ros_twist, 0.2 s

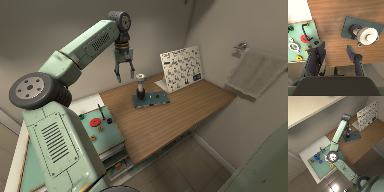R 721 -231 1042, 0 0 -100, -13 -99 0, 62. Base. Camera 228 -44 1343, 65 -40 -64, -52 -85 0

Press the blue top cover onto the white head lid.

twist: {linear: {x: -0.047, y: 0.223, z: -0.080}, angular: {x: 0.00, y: -0.01, z: 0.19}}
gripper: {position: 0.062}
cmd_vel: {linear: {x: 0.000, y: 0.000}, angular: {z: 0.00}}
